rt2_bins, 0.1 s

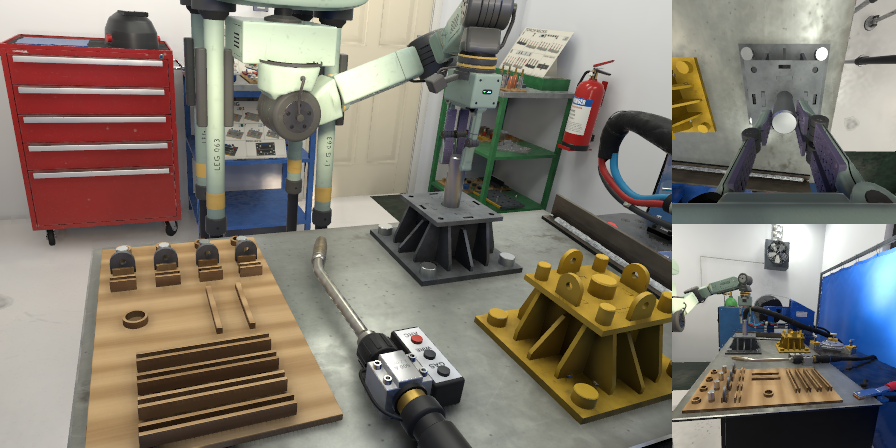R 551 219 198, 0 0 -100, -100 1 0, 31. Base. Camera 1265 -314 432, -84 36 -40, 36 93 8

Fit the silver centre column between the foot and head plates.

0 128 128 120 128 128 128 255 128 128 128
